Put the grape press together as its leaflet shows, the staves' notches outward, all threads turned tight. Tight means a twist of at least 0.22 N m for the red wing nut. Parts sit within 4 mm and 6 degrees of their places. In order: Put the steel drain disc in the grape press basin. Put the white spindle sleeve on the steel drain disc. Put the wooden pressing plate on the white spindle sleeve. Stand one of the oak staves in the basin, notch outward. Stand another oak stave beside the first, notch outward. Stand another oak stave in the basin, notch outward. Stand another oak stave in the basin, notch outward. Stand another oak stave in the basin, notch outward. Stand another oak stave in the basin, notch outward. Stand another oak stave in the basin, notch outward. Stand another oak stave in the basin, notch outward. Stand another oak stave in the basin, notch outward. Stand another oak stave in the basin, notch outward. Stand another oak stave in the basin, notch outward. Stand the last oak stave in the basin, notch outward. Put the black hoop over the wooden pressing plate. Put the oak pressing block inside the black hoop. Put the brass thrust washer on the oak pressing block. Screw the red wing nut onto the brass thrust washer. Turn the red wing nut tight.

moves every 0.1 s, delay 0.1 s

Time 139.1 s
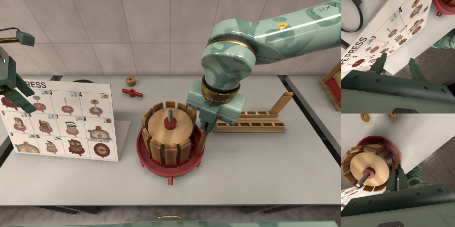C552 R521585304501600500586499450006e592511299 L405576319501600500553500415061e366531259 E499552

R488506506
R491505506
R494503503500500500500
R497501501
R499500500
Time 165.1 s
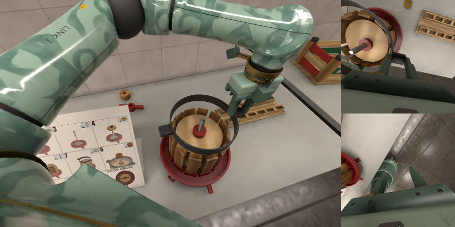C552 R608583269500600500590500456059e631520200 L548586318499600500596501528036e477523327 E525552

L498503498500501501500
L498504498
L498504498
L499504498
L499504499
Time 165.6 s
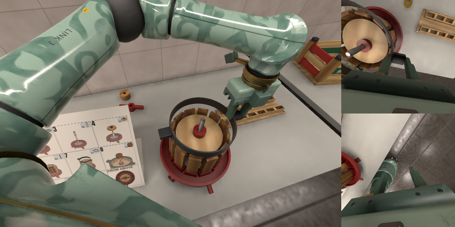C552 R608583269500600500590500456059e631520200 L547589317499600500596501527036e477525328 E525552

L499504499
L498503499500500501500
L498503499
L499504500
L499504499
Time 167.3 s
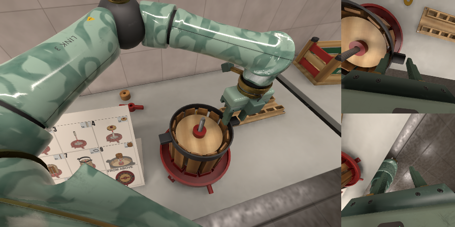C552 R608583269500600500590500456059e631520200 L547595317501600501596499527046e476529328 E525552

L499500499
L499495499500500500500
L499486499
L497477502
L494470506500501500500
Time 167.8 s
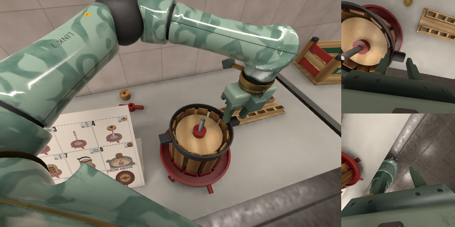C552 R608583269500600500590500456059e631520200 L547591317501600501596499527046e476527328 E525552

L484473517500502500508
L470486531500502500500
L459496542499503500506
L454499548499503501500e455511512
L454499549500503501507e458512509
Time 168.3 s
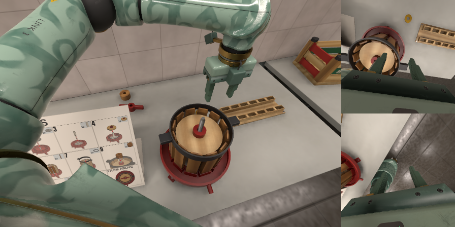C552 R608583269500600500590500456059e631520200 L533582332501600501597499523060e463522332 E525552

L454500549500504501500e458508505
L454501548500504500506e463508503
L452503548500503500500
L450509545500503500504
L449515541500504501500
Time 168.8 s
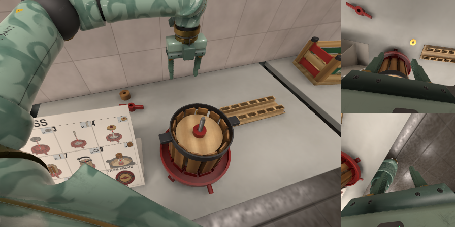C552 R608583269500600500590500456059e631520200 L508583358501600500599499517077e441527335 E525552

L449523535501504501500
L449529530501504500500
L449534525500503500500
L449538521500503501500
L450540520500503501500
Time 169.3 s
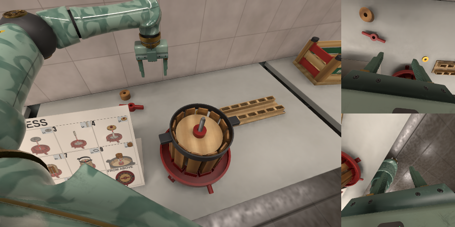C552 R608583269500600500590500456059e631520199 L480598375500600500599500510077e424537332 E525552

L451540520501503500500
L450541520501504500500
L449540519501504500500
L452538518500503500500
L457534517500503500500
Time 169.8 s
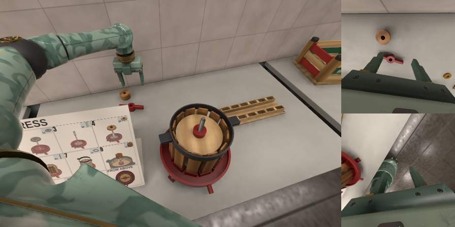C552 R608583269500600500590500456059e631520199 L453620386500600500600500503077e414548328 E525552

L467527514
L479518509501501500500
L489509505501501500500
L496504502
hold
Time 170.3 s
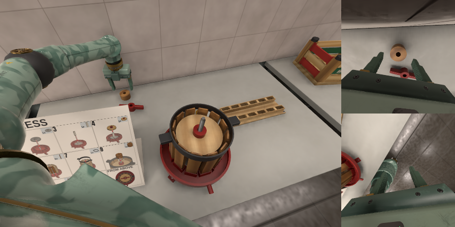C552 R608583269500600500590500456059e631520200 L440631391500600500600500500077e415554327 E525552

L500500500
hold
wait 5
L501499500
hold
hold
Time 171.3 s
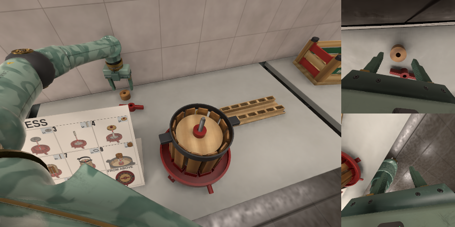C552 R608583269500600500590500456059e631520200 L440631391500600500600500500077e415555327 E525552

hold
L500508500
L500516500
L500522499
L501522499501500500500
L500517499
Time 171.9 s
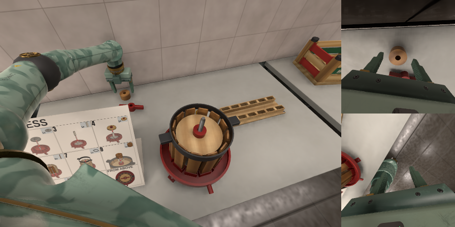C552 R608583269500600500590500456059e631520200 L440637391500600500600500500077e418558327 E525552

L500511499
L500506500
hold
hold
L500499499500500500460
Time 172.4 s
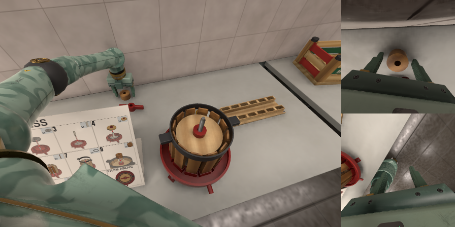C552 R608583269500600500590500456059e631520200 L440643391500600500600500500077e420561327 E525552

L500499499500500500460
L500499500500500500460
L499499500500500500490
L500499500500500500490
L500500499500500500490
hold
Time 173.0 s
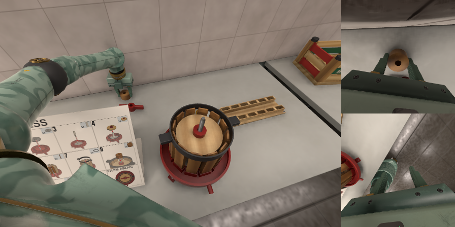C552 R608583269500600500590500456059e631520200 L440643391500600500600500500050e420561327 E525552

hold
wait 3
L500490500
L502480499
L510469494
L520461487e482477499
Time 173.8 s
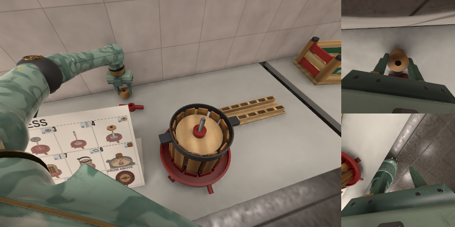C552 R608583269500600500590500456059e631520199 L441637391499600500600501500050e418558327 E525552

L529454482500501500500
L535451478
L537450477499501500500
L537450477
L537449478499501500500
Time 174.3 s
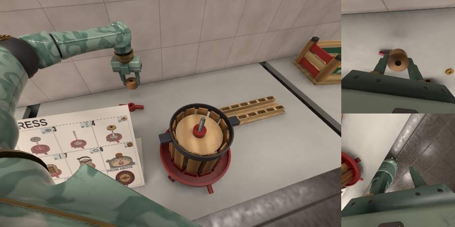C552 R608583269500600500590500456059e631520200 L458612381499600501600501499050e411547326 E525552

L538449478
L539450477499501500500
L539451475
L540455470499501500500
L541460465
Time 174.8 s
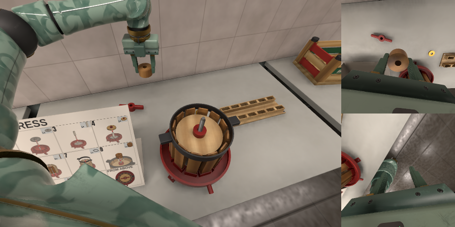C552 R608583269500600500590500456059e631520200 L478586368499600501600501498050e416535329 E525552

L540470458500501499500
L540479452
L539488448499501500500
L538495445
L538498444499501500500
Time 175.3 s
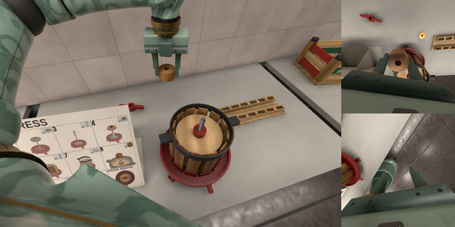C552 R608583269500600500590500456059e631520200 L499574344500600501600500496050e426524332 E525552

L537499444
L536500444499501500500
L534500447
L527500457500501499500
L520502467
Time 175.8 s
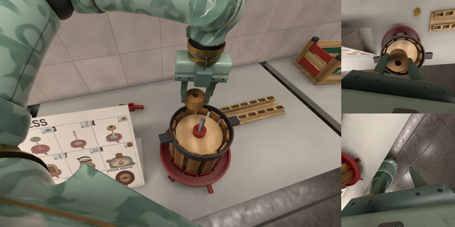C552 R608583269500600500590500456059e631520200 L517574316499600501600501495050e445517333 E525552

L512506481e516504500
L505508491
L501506498
L500503499
hold
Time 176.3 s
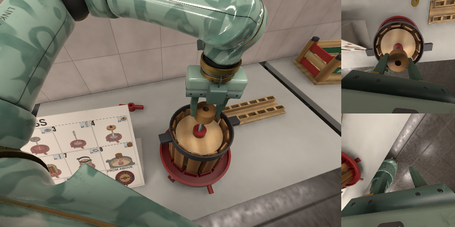C552 R608583269500600500590500456059e631520199 L521577309500600501600500494050e453517332 E525552

hold
hold
hold
L500499500
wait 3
L500501500
L500503500499500500500
L500505500
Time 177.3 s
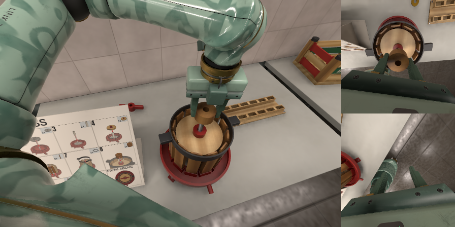C552 R608583269500600500590500456059e631520199 L522577309500600501600500494050e453517332 E525552

L500505500
L500505500
L500505499
L500505499
L500505500
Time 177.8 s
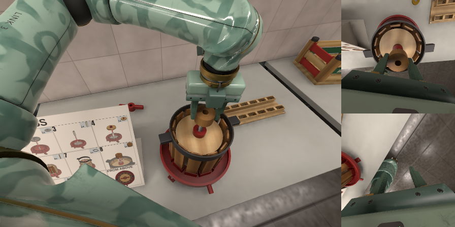C552 R608583269500600500590500456059e631520199 L522580309500600500600500494050e453519333 E525552

L500505500
L499505500
L499505499
L500505499
L500505500
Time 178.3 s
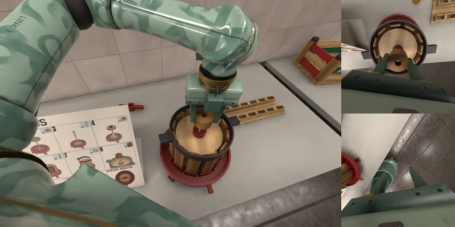C552 R608583269500600500590500456059e631520199 L522583309500600500600500494050e453521333 E525552

L500505500
L500505500
L500505499
L499505499
L499505500
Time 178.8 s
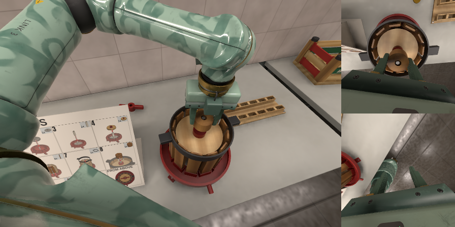C552 R608583269500600500590500456059e631520199 L522586309500600500600500494050e454523334 E525552

L500505500
L500505500
L500505500
L500505500
L499505499
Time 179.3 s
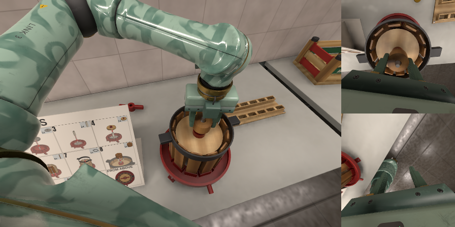C552 R608583269500600500590500456059e631520199 L522589309500600500600500494050e454525334 E525552

L499505499
L500505500
L500505500
L500505500
L500504499
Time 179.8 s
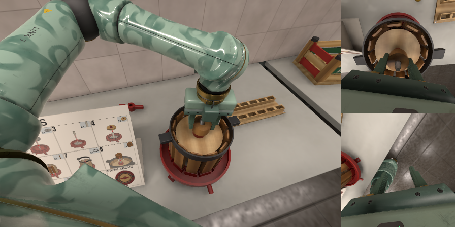C552 R608583269500600500590500456059e631520199 L522592309500600500600500494050e454527334 E525552

L500503499
Le501506500
hold
hold
hold
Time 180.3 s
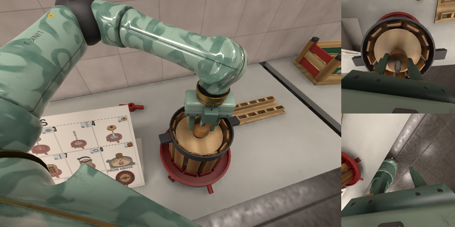C552 R608583269500600500590500456059e631520200 L522594309500600500600500494050e454530334 E525552

L500501500500500500518
hold
hold
hold
L499494499
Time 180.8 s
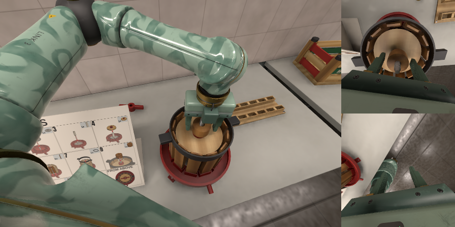C552 R608583269500600500590500456059e631520200 L522594309500600500600500494068e454530334 E525552

L499486499
L500477500
L500469501
L502468509500496500500
L506476524500491500500
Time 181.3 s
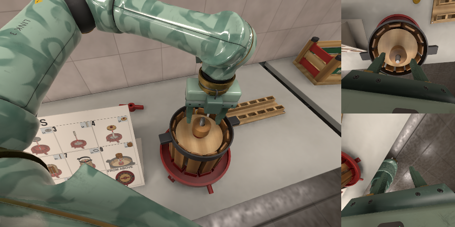C552 R608583269500600500590500456059e631520200 L522583310500600500600500495068e454523334 E525552

L510486539499484500500
L513493553499479500500
L514501559500475500500e509505501
L514510559501473500500e514511500
L513525553501472500500e517517500
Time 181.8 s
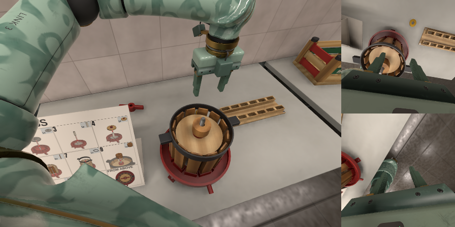C552 R608583269500600500590500456059e631520200 L528579335500600498595501530068e455520333 E525552

L510541542501472500500e519526501
L507554532502472500500
L506560524502472500500
L505561519501474500500
L504563517501475499500
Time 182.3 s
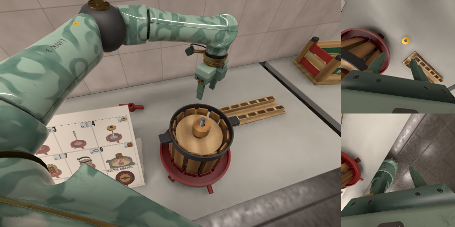C552 R608583269500600500590500456059e631520199 L533604354499600499568501573068e464533332 E525552

L504559516501477499500
L504553515501479500500
L503541511501483500500
L502528506502489500500
L501516503501494500500
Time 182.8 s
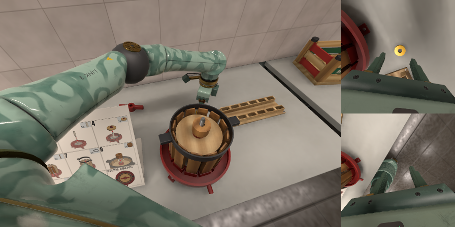C552 R608583269500600500590500456059e630520200 L534631361499600499536501593068e475551327 E525552

L500507501
L500503500501499499500
hold
hold
hold
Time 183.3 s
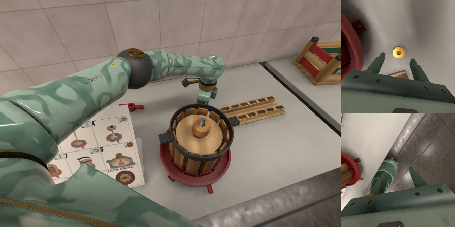C552 R608583269500600500590500456059e631520200 L535634362500600500533500594068e477554326 E525552

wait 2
L500507500
L500515501
L500520500
L499520500
L499516500
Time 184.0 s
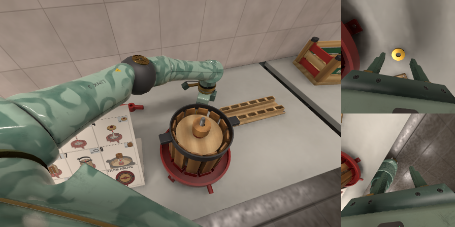C552 R608583269500600500590500456059e631520200 L535639362500600500533500594068e479558324 E525552

L500511501
L500506500
hold
hold
L500499500500500500460
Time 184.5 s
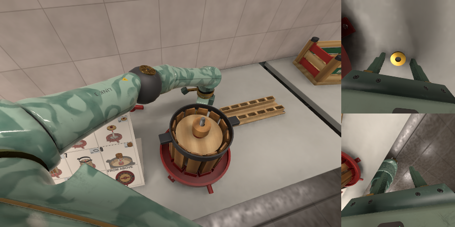C552 R608583269500600500590500456059e631520200 L535645362500600500533500594068e482561321 E525552

L500499499500500500460
L500500499500500500460
L499500500500500500490
L500500500500500500490
L500500500500500500490
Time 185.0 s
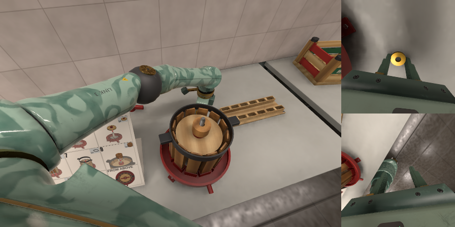C552 R608583269500600500590500456059e631520200 L535645362500600500533500594037e483561321 E525552

hold
hold
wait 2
L500491499
L500481499500501500500
L498466496500506500500
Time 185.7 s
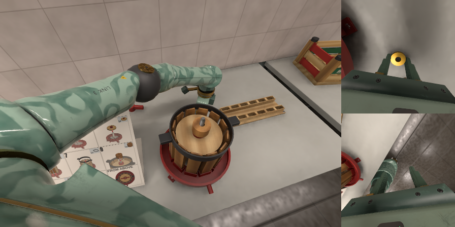C552 R608583269500600500590500456059e631520200 L535642362500600500533500594037e482561321 E525552

L497455491500512500500e477467522
L496445488499518500500
L495439485499522501500
L496436483499524501500
L496437483499524500500
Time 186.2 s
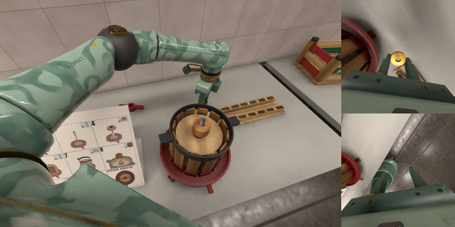C552 R608583269500600500590500456059e631520199 L533615357500600500559500581037e469544331 E525552

L496437483499524500500
L495437481499525501500
L493441475500526501500
L492447466500527500500
L489463454499527500500
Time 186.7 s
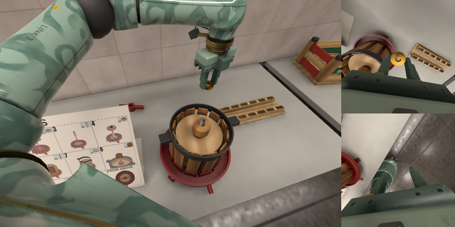C552 R608583269500600500590500456059e631520200 L531583346500600501589499546037e460526333 E525552

L486481445499526501500
L485493442499524501500
L486497442499522501500
L489500452499518501500
L491502464499514500500
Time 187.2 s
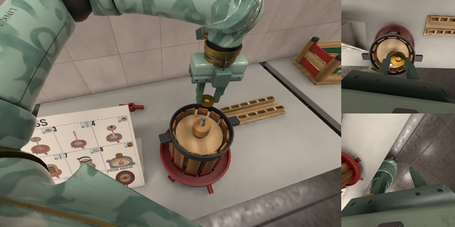C552 R608583269500600500590500456059e631520200 L524576317500600501600500504037e453517333 E525552

L495505480499508500500
L498508492
L499506498
L500503499
hold
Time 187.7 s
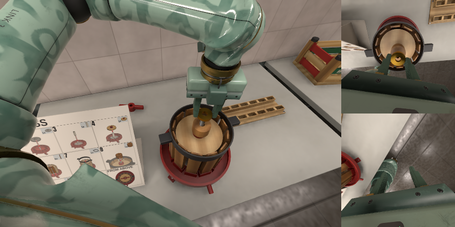C552 R608583269500600500590500456059e631520200 L522578310500600500600500494037e453518333 E525552

L500500499
hold
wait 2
L499499499494500500500
L499498498488500500500
L499497499486500501500
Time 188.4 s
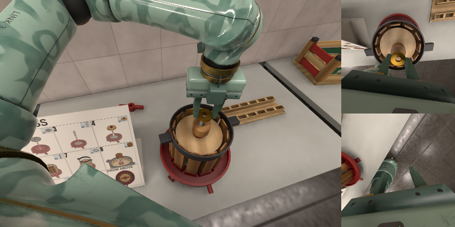C552 R608583269500600500590500456059e631520200 L522579310500600494600500494037e453519333 E525552

L499497499489500501500
L499499499493500500500
L499499499
L499499499499500500500
hold
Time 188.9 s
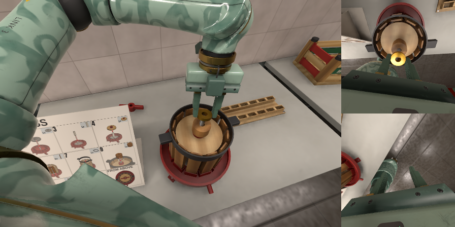C552 R608583269500600500590500456059e631520200 L522578309499598480600500494037e451522334 E525552

L500500500
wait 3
L500500500
L500502500499500500500
L500504501498500500500
L500505500
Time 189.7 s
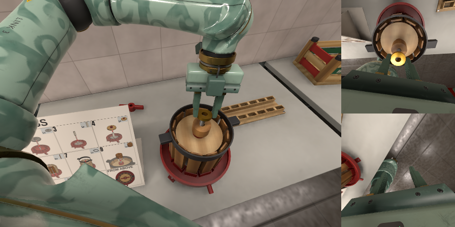C552 R608583269500600500590500456059e631520200 L522578309499598479600500494037e451523334 E525552

L500505500
L500505500
L499505499e500508501
L499505499
L499505500
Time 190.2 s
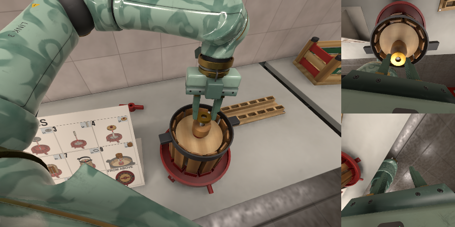C552 R608583269500600500590500456059e631520200 L522582309499598478600500494037e451526334 E525552

L500504500
L500504499
L500505499
L500505500
L500505500
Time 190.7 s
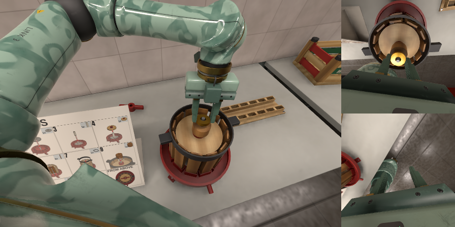C552 R608583269500600500590500456059e631520200 L522584309499598478600500494037e451528335 E525552

L500504500
L500504500
L500504500
hold
hold
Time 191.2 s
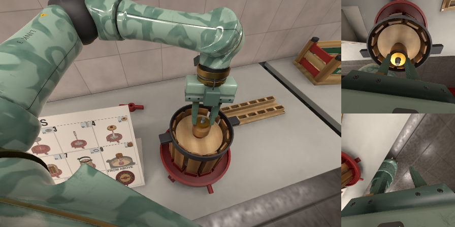C552 R608583269500600500590500456059e631520200 L522587309499598478600500494037e451530335 E525552

hold
L499499500500501499520
hold
L500500499500500500500
L500500499
L500495500
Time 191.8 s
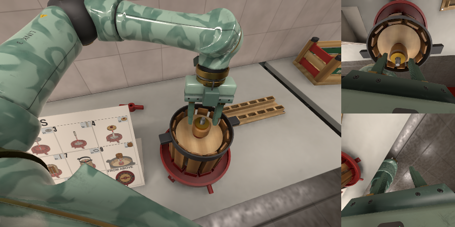C552 R608583269500600500590500456059e631520200 L522587309499598478600499493056e451530335 E525552

L499486500
L497479504500498500500
L492475511501495500500
L484480524502489500503
L474490540502482500500
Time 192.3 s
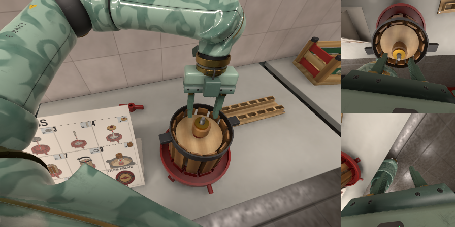C552 R608583269500600500590500456059e631520200 L520580312500598479600499497056e448524334 E525552

L467498551503478500500
L464500555503477501500
L463503554503476502500e465507495
L462509551504474502500e467508494
L459518548504473502503e468511493
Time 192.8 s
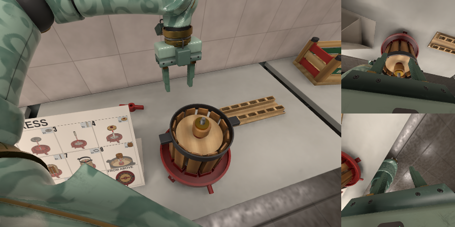C552 R608583269500600500590500456059e631520200 L504577337506599484594500535059e429524333 E525552

L458526542504473502500
L458536534503474503500
L459544526503474503500
L459549520503475504500
L460550517503476504500
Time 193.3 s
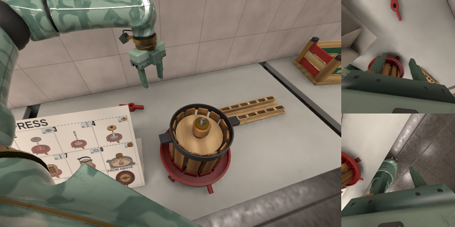C552 R608583269500600500590500456059e631520200 L482593358507600493566500575062e414531328 E525552

L460550516502476503500
L461550515502476503500
L463547514502477503500
L466543512501479503500
L473534510501484502500
